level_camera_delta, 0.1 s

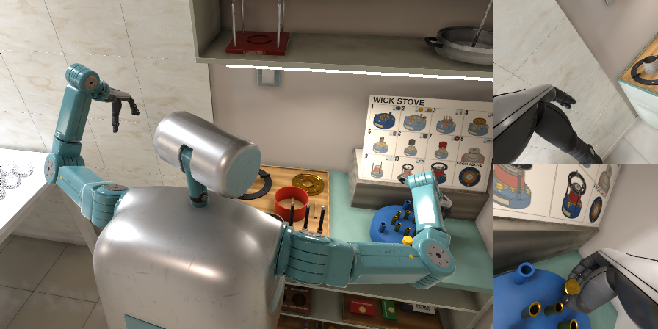R 599 856 769, 0 100 0, 97 0 23, 27, tips 15 25 125, 24 68 126, 6 68 126. L -425 583 989, 0 100 0, -32 0 -95, 96, tips 15 12 123, 21 -106 124, 4 -106 125. Base. Camera 940, -1 62 78, 100 2 0

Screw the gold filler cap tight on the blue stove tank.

R500500500500494500502t500500500i500501500m500501500 L500500500 B500500500
